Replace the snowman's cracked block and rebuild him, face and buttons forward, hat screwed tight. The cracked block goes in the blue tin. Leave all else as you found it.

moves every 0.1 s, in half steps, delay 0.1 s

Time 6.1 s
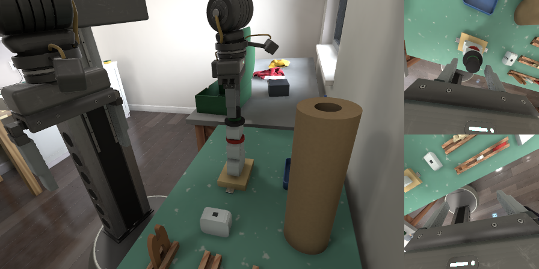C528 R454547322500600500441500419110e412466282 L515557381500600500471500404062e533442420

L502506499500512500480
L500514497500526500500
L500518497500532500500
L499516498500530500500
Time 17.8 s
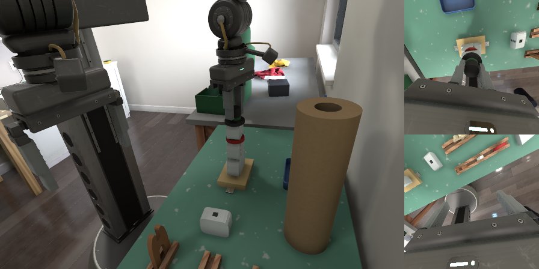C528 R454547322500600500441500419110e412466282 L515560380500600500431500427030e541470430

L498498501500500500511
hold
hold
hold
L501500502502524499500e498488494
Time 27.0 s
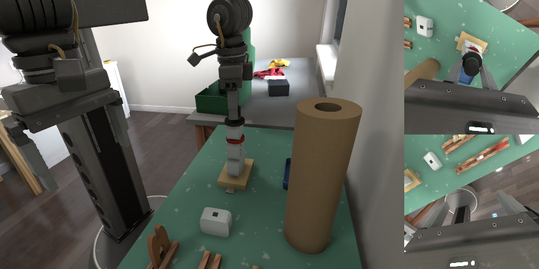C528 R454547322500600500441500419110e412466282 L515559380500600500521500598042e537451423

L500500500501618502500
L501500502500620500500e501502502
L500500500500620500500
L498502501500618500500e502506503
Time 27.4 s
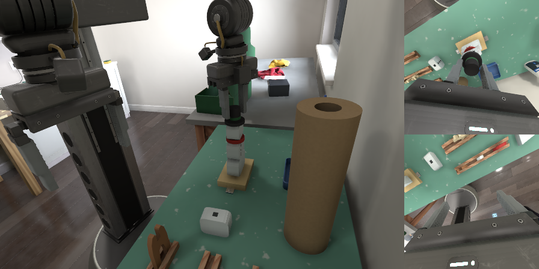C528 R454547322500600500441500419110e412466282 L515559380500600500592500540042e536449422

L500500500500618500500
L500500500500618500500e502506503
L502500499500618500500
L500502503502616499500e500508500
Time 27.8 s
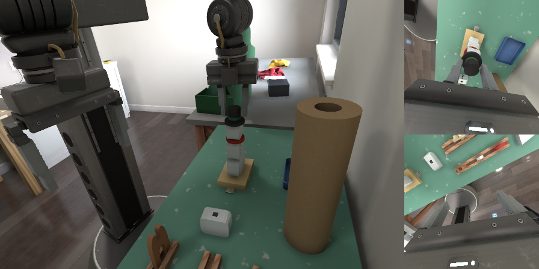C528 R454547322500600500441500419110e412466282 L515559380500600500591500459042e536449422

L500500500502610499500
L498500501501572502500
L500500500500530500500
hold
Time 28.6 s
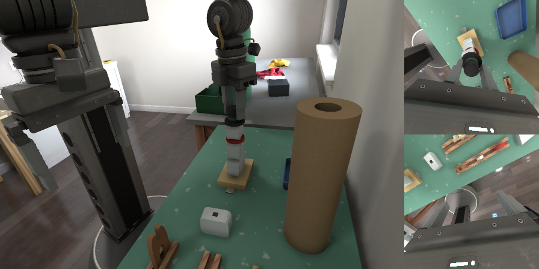C528 R454547322500600500441500419110e412466282 L515560380500600500549500413033e535449421

hold
hold
L500500500500492500500
L500498500500454500500
L500498500500412500500
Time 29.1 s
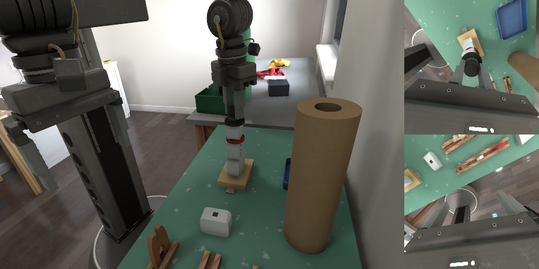C528 R454547322500600500441500419110e412466282 L515560380500600500551500414030e536449421

L500496500498386501500
L500496500497384500500
L500494500500382500500
L500494500500382500500
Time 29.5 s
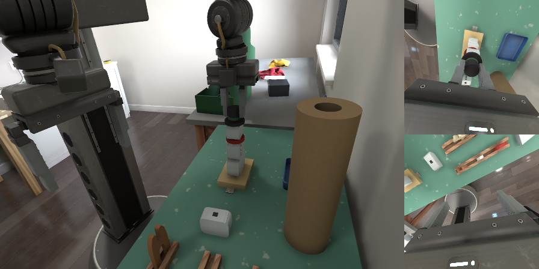C528 R454548322500600500441500419110e412466282 L515560380500600500594500467030e538454424

L500496500500382500500e506520508
L500498500499382498500
L500498500499382498500
L498498501500382500500
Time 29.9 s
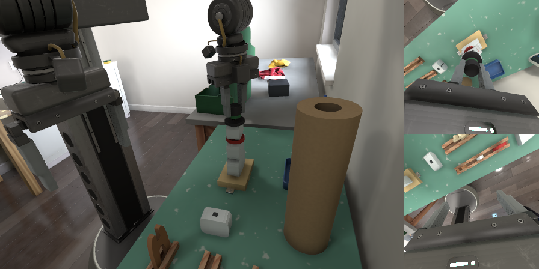C528 R454547322500600500441500419110e412466282 L515559380500600500592500539030e540459427

L498498501500382500500
L500498500500390500500
L500498500500430500500
L498500501500470500500
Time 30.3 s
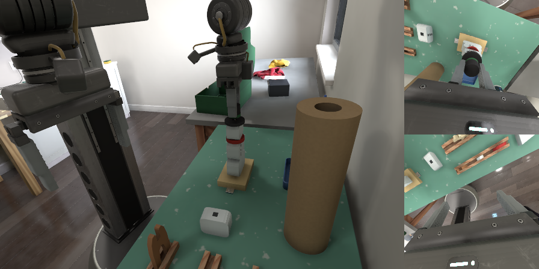C528 R454547322500600500441500419110e412466282 L515558380500600500533500594030e540464429

hold
hold
L500488500e500478497
L501476502e502460499
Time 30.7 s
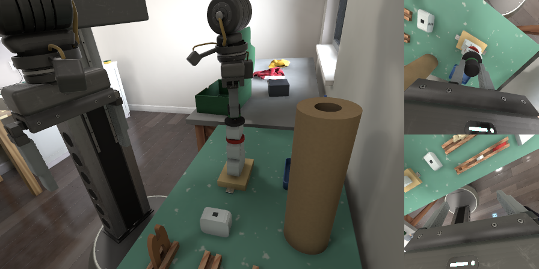C528 R454547322500600500441500419110e412466282 L515558380500600500511500599030e541465429

L505464506500496500500e505452506
L511466517500488500500e511462514
L519488534500474500500
L528516549500462500500
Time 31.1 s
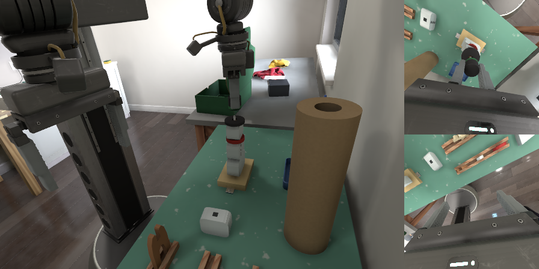C528 R454547322500600500441500419110e412466282 L516552382501600500508500600030e542457430

L539538563498450501500
L546550576500440500500
L550554580500436500500
L548554582500434500500
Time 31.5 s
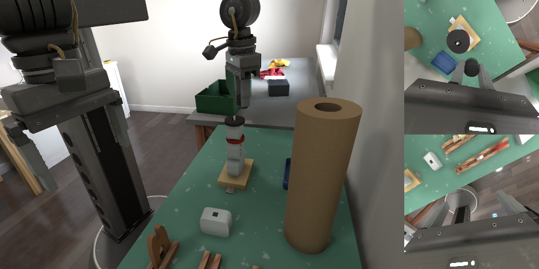C528 R454547322500600500441500419110e412466282 L523559394500600500474500597030e548463443

L548554582500434500500
L549554579500434500500
L546560576500438500500
L544566572500442500500
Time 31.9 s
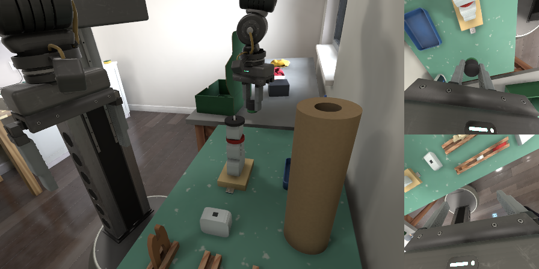C528 R454547322500600500441500419110e412466282 L534570410500600500433500574030e552472461

L538578562500450500500
L530588548499460498500
L519594531499474498500
L512592519500484500500
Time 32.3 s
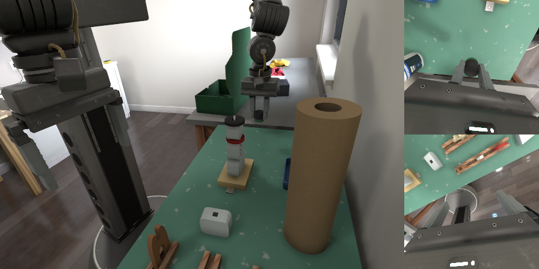C528 R454547322500600500441500419110e412466282 L541586423500600500411500545030e551482473

L506576508
L501556502
L500536500499500498500
L499526498
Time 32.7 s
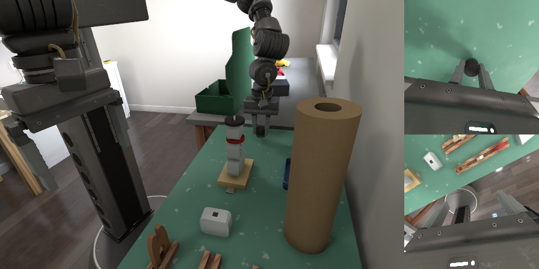C528 R454547322500600500441500419110e412466282 L543602426500600500408499539030e547493473

hold
L500504500
hold
hold
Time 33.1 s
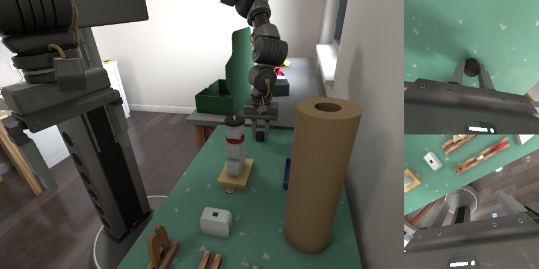C528 R454547322500600500441500419110e412466282 L543605426500600500408500539030e546495472

L500500500500500500517
hold
hold
hold
L500496500
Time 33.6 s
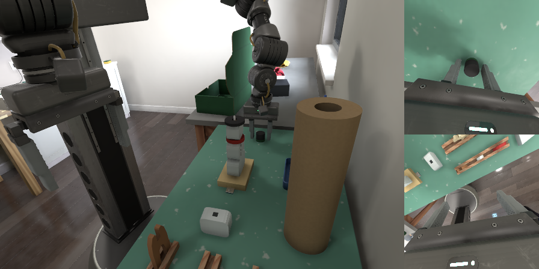C528 R454547322500600500441500419110e412466282 L543605426500600500408500539047e546495472

L500486500
L500470500e510476503
L498444497
L494422492
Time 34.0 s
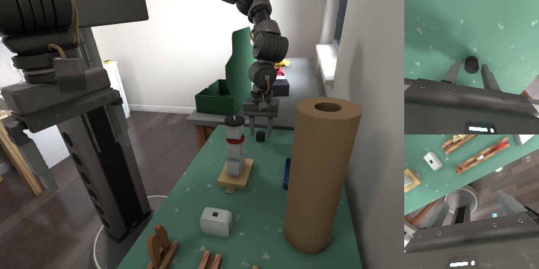C528 R454547322500600500441500419110e412466282 L543601426500600500408500539047e547493473

L487408480
L479402466500500500523
L468408449e512450457
L461420434
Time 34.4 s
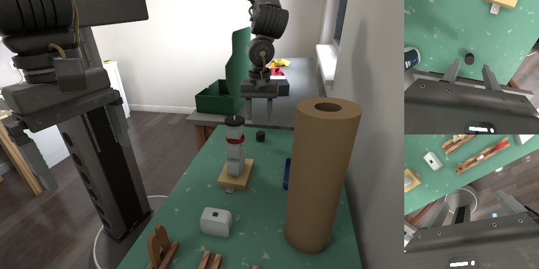C528 R454547322500600500441500419110e412466282 L540582421501600499408501539058e550483473

L455434426
L450442420
L448446417e487456401
L448448417e481448398
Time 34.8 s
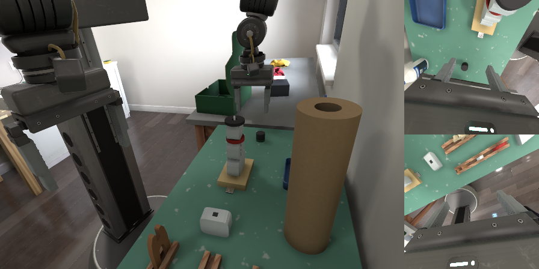C528 R454547322500600500441500419110e412466282 L530569405500600499408501539070e551476459

L448448417e474446398
L448450417e469448405
L455458426
L462472438
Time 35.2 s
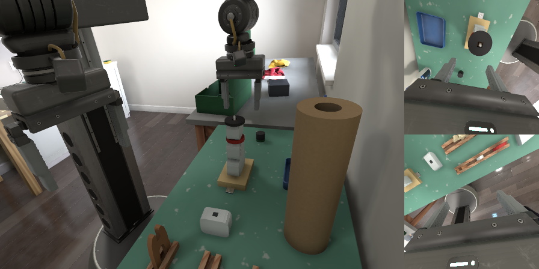C528 R454547322500600500441500419110e412466282 L521560390500600500408500539070e546465439

L474502460
L486530478
L495540491
L500532497
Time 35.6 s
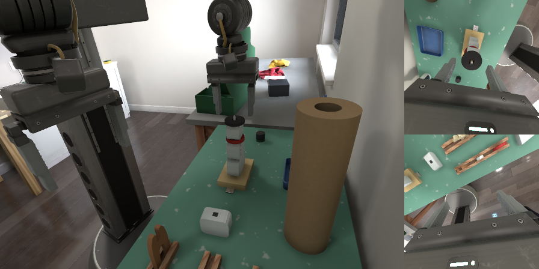C528 R453547322500600500441500419110e412466282 L515559381500600500408500539070e541465430

L500518500
hold
hold
hold
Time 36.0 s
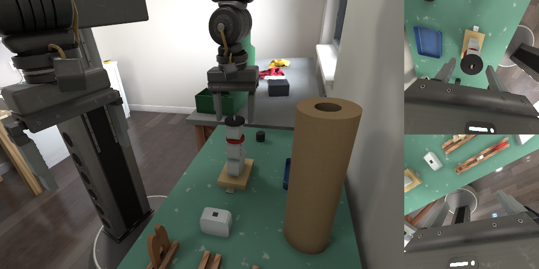C528 R454547322500600500441500419110e412466282 L515563381500600500408500539070e540468429

L500500500500500500460
L500500500500500500460
L500500500500500500460
L500500500500500500460
L500500500500500500490
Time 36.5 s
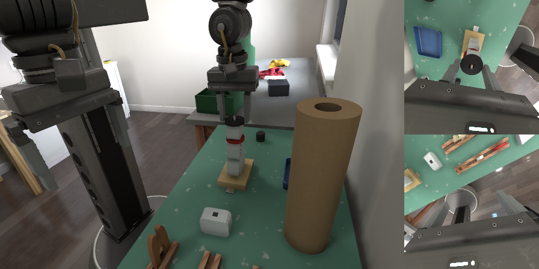C528 R454547322500600500441500419110e412466282 L515563380500600500408500539050e540468429

L498500501500500500490
L498498501500500500490
L500486500
L500468500
L500444503e506446501
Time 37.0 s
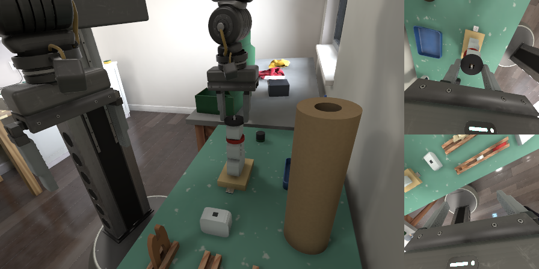C528 R454548322500600500441500419110e412466282 L515563381500600500408500539049e540467429

Re500500500 L502430509e506424501
L506444524e512436516
L509476541
L514520560
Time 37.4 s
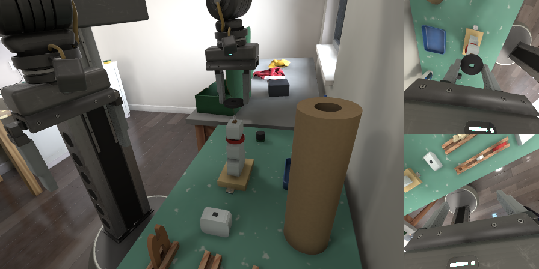C528 R454547322500600500441500419110e412466282 L515552382501600499408501539049e542455430

L516556573
L517576581
L518582585e524570573
L517584581e518570572
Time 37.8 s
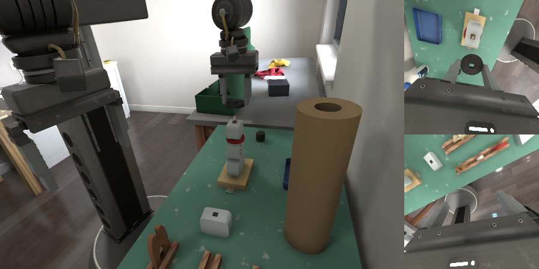C528 R454548322500600500441500419110e412466282 L518557394500600500408500539049e547462442

L516586576e512564567
L514592567e503562556
L511602557e497568548
L509608541e489570531
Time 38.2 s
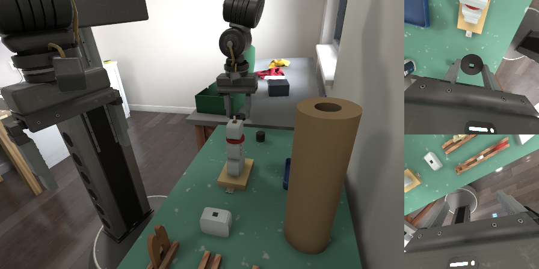C528 R454547322500600500441500419110e412466282 L522575410500600500408500539049e550475455

L506608528500500500500
L503590513
L501566504
L500544500
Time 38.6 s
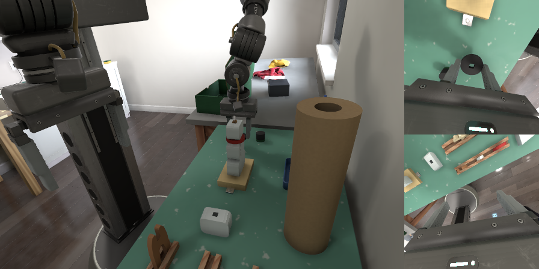C528 R454547322500600500441500419110e412466282 L523599418500600500408500539049e546489460

L500530500
L500514500
hold
L499500498
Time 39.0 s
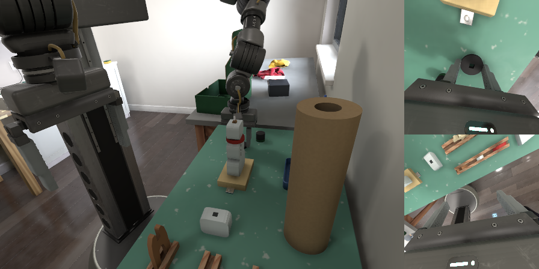C528 R454547322500600500441500419110e412466282 L523606419500600500408500539049e544494459

hold
L500500500500500500517
hold
hold
hold
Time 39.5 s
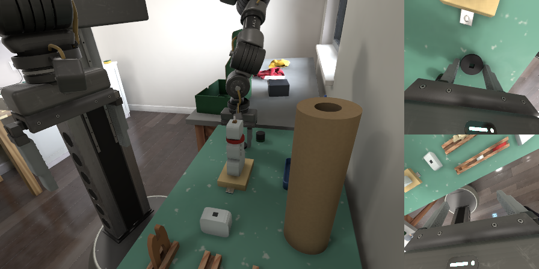C528 R454547322500600500441500419110e412466282 L523606418500600500408500539062e544494459

L500496500
L499484498
L499468498
L499440496e517458499
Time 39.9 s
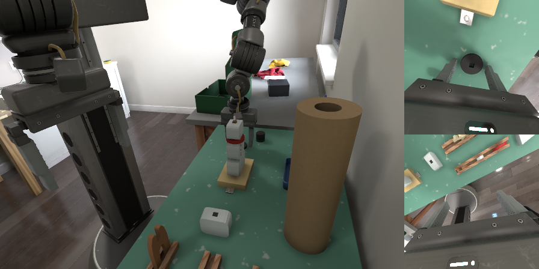C528 R454547322500600500441500419110e412466282 L523605418500600500408500539066e545494459

L500412490e522440496
L496396478e520430487
L492392463500500500487e514430472
L487396444e506430452
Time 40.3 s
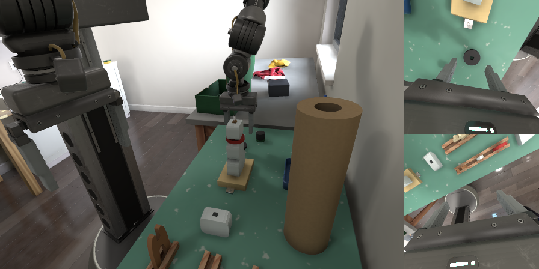C528 R454547322500600500441500419110e412466282 L523592417500600499408500539066e549483459

L484402431
L481412421
L481420416
L481430414
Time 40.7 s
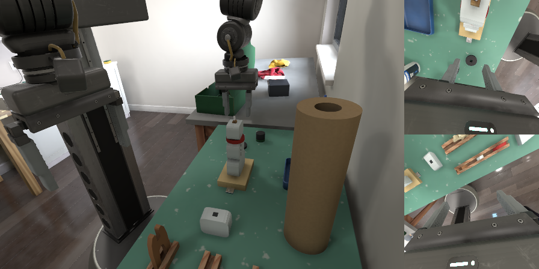C528 R454547322500600500441500419110e412466282 L520569403500600499408501539053e549470448

L481440411
L484476424
L488514439
L492554463
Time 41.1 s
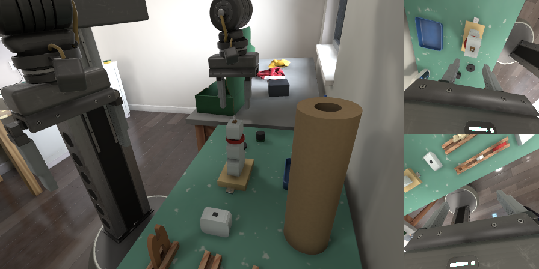C528 R454547322500600500441500419110e412466282 L516557386500600500408500539053e543463434

L495572481500500500500e478542472
L499564496e485536484
L502542499e492530496
L501520502e497518500
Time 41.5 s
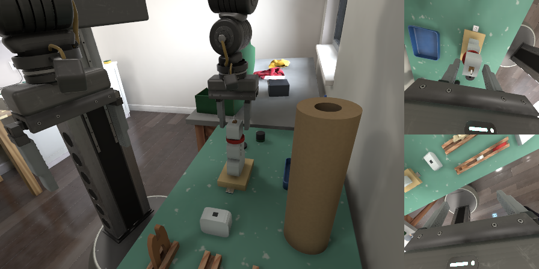C528 R454547322500600500441500419110e412466282 L515570380500600500408500539053e539470427

Le500504500
L500500500
hold
L500500500500500500460
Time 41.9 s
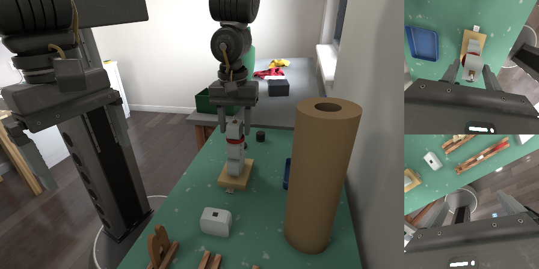C528 R454547322500600500441500419110e412466282 L515572381500600500408500539053e538472428

L498500501500500500460
L498500501500500500460
L500500500500500500463
hold
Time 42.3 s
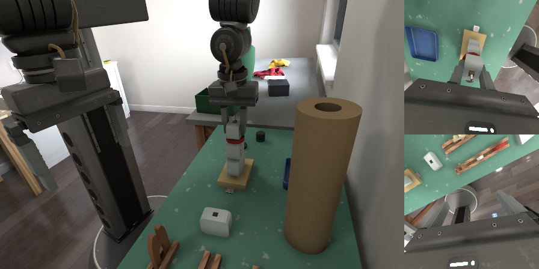C528 R454547322500600500441500419110e412466282 L515572381500600500408500539033e538472428

hold
L500498500
L500486500
L500470500
L500446500
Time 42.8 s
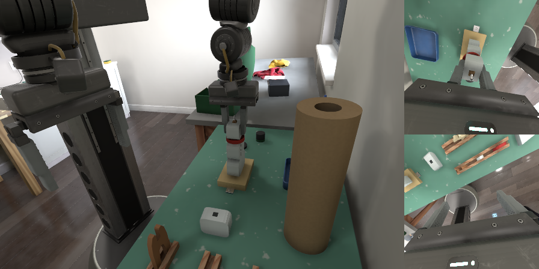C528 R454547322500600500441500419110e412466282 L515572381500600500408500539032e539472428

L498426501
L498410501
L500410500
L505426504e505434506
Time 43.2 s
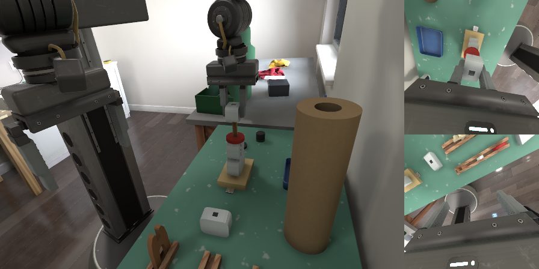C528 R454547322500600500441500419110e412466282 L515557381500600500408500539032e541463429

L513450510e503436508
L524490522e509468518
L537528532
L552554541
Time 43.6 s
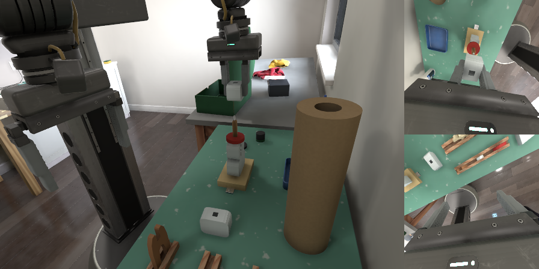C528 R453548322500600500441500419110e412466282 L517547382500600500408500539032e542452431

L560572547e525556552
L563580552
L559580550
L557584547
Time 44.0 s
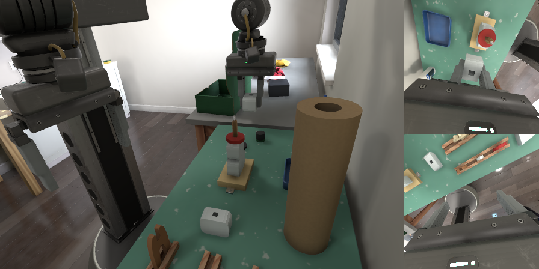C528 R454547322500600500441500419110e412466282 L529561391500600500408500539032e547461441

L554588544
L547594537
L539598531
L526602520e484564499
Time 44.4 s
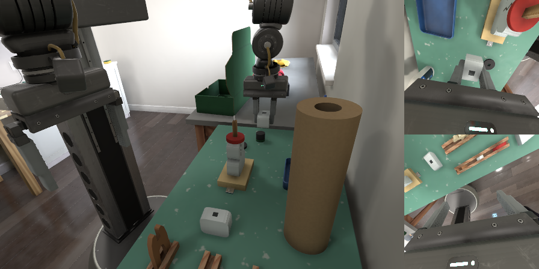C528 R454547322500600500441500419110e412466282 L540579400500600500408499539032e548473449

L515600513e479562489
L506580505
L501558502
L500540500
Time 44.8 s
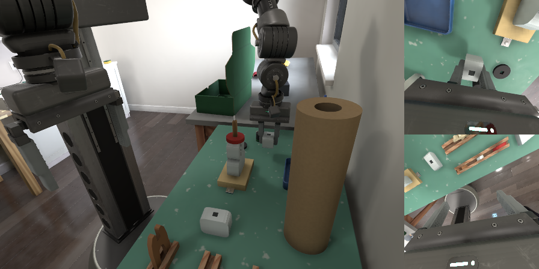C528 R454547322500600500441500419110e412466282 L544599404500600500408500539032e544486448

L498528501
L499512498
hold
L500500500
